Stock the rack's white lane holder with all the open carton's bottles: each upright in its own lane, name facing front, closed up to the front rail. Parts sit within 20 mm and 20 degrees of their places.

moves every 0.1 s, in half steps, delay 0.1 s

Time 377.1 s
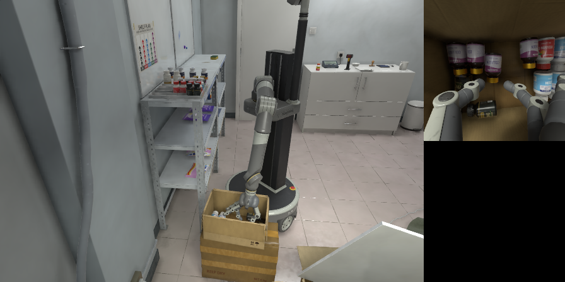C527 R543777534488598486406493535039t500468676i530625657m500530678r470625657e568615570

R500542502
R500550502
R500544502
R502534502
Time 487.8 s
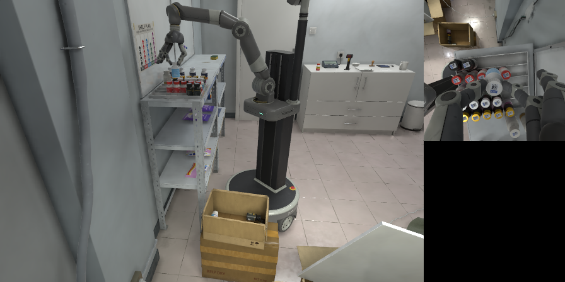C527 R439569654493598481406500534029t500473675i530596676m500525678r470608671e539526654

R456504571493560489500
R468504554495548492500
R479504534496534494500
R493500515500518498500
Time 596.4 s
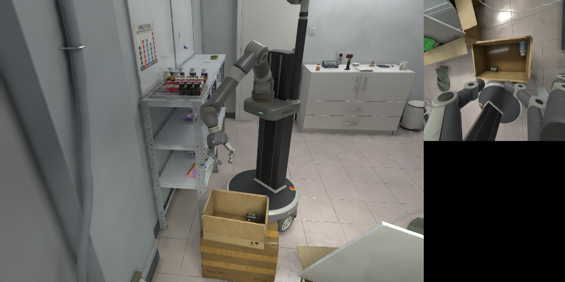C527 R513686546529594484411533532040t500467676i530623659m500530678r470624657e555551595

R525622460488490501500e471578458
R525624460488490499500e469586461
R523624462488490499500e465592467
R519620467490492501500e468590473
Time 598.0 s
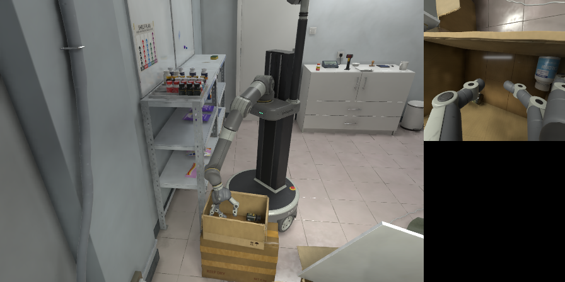C527 R518766533533591477409537515040t500467676i530623659m500530678r470624657e536619581

hold
R494490502497500490500
R488486503495498482500
R486512505495498482500
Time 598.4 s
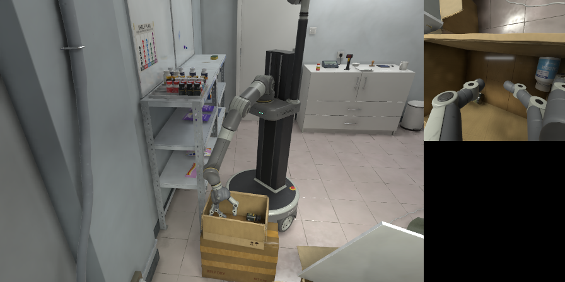C527 R517765533537589475410542515040t500467676i530623659m500530678r470624657e534619582

R492540503495498486500
R498546504497498492500
R500534502
R510522497
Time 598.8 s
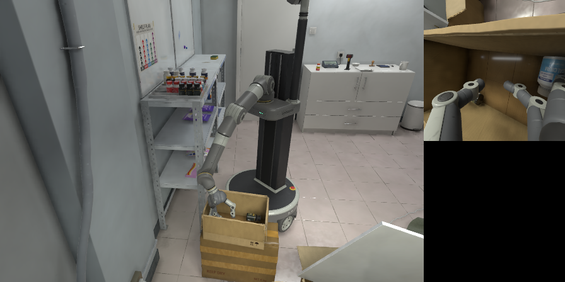C527 R516772534546585474414550512040t500467676i530623659m500530678r470624657e528631587

R523516494
R535508491i500502498
R547504490i500502498
R551502490
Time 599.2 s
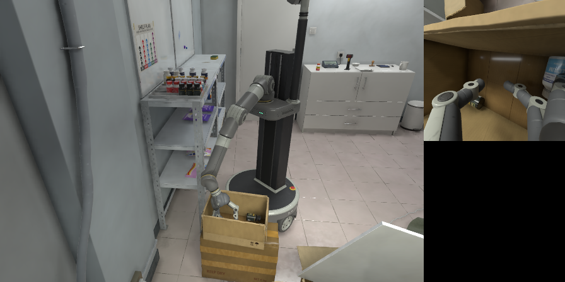C527 R521774532544586474413549512040t500467676i530623658m500530678r470626656e530633586

R545500492
R512490497i500503497r500498502e511492493
R473480506e494490504
R445484514i500504496r500499501
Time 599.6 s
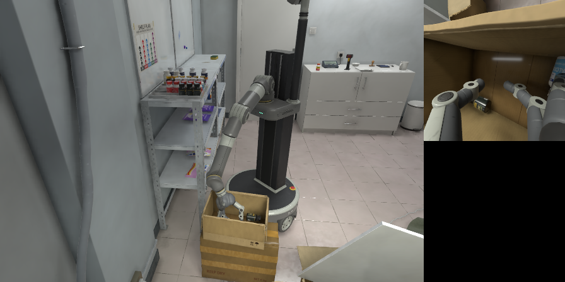C527 R526773531544586474414549512040t500467676i530623659m500530678r470625657e534630583

R434498517
R455522514i500503497
R484536505
R506538498
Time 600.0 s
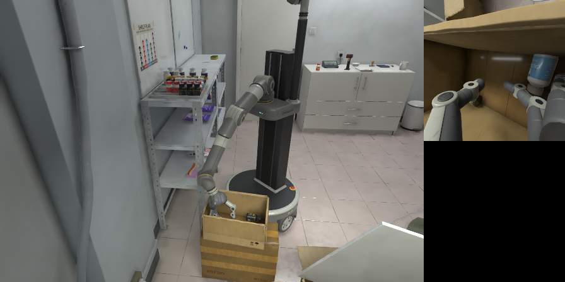C527 R516775534546585474414550512040t500467676i530623659m500530678r470624657e529634587

R518530495
R531516492r500501500
R537506491i500504496
R535500491
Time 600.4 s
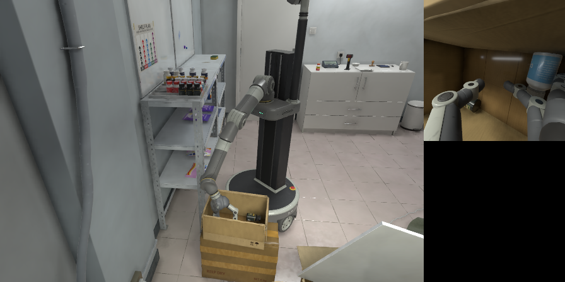C527 R520780532546585474414550512040t500467676i530622659m500530678r470625657e530640588

R529496492
R521474494
R514454497
R506442498
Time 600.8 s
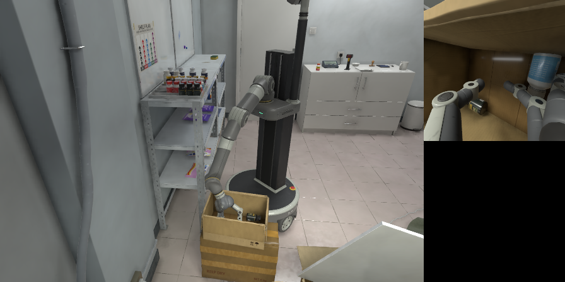C527 R526777531545585473414549512040t500467676i530622659m500530678r470624658e533635585

R502446500
R500468500
R500490502
hold
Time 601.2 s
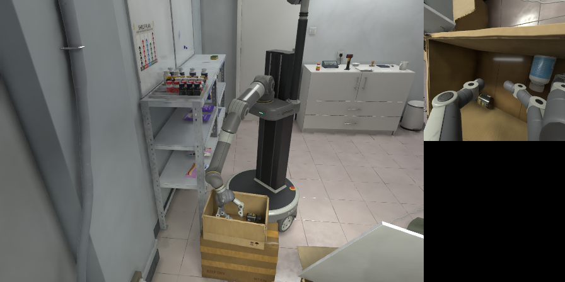C527 R527768531545585473414549512040t500467676i530622659m500530678r470624658e532623583

hold
R500500500
R500496500
R500472500
R500442500e507442491
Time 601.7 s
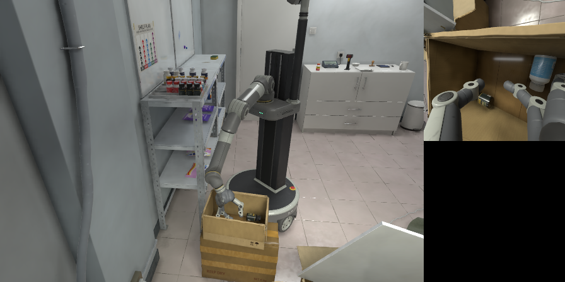C527 R527767531545585474414550512040t500467676i530622659m500530678r470624658e532623583

R500414500
R500398500
R500390498
R500396500500496500500
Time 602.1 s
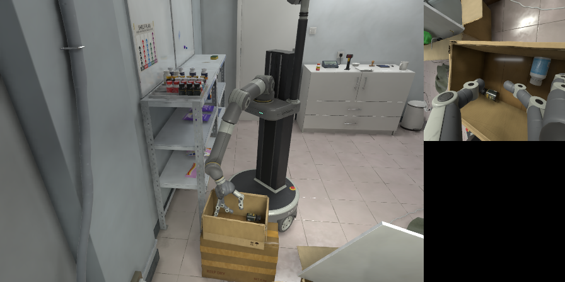C527 R527750531545585473414549512040t500467676i530622659m500530678r470624658e534606582

R496424502493480509500
R492460501484462519500e514456503
R492486501482452523500e506478502
R492500503482450525500e500486504
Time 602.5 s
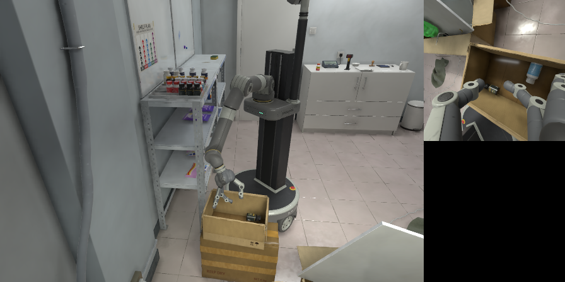C527 R525734531542587474409542496040t500467676i530622659m500530678r470624658e536590583

R490504503482450525500
R488504503482450525500
R490504503484450525500
R490504505486450525500
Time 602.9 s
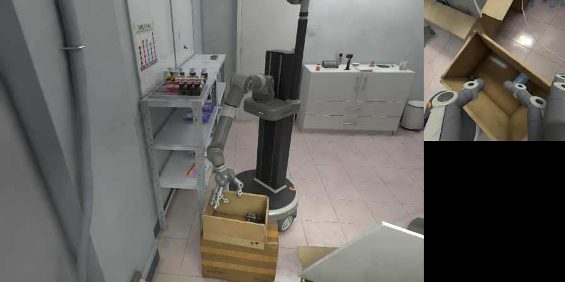C527 R523734532534591476412522457040t500467676i530622659m500530678r470624658e535587584

R492504503486450525500
R490504503488450523500
R490504503488448523500
R490504503490448523500
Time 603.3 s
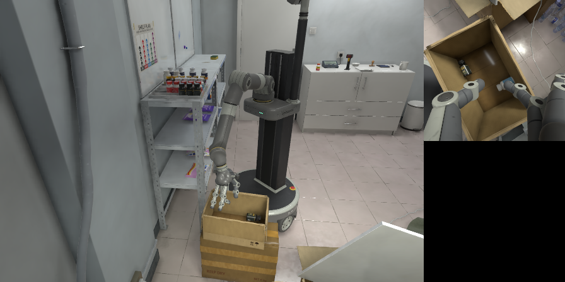C527 R521735533526594478434501425040t500467676i530622659m500530678r470624658e534585586

R490504505492448523500
R490504503492448523500
R490504503492448523500
R490504505494448524500
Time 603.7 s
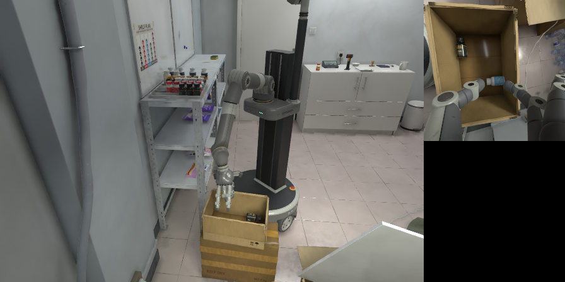C527 R518737533518596480471485406040t500467676i530622659m500530678r470624658e533583587

R492504503496448524500
R492504503496446522500
R490504503498446522500e513498493
R488504503498446522500e517498491
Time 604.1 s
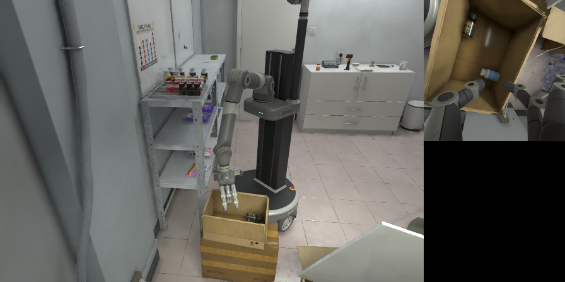C527 R516738534509598481514480403040t500467676i530622659m500530678r470624658e533582587

R492504501500446522500e517498491
R490506505502448522500e515500491
R490504505502446522500e517500489
R490504503504446520500
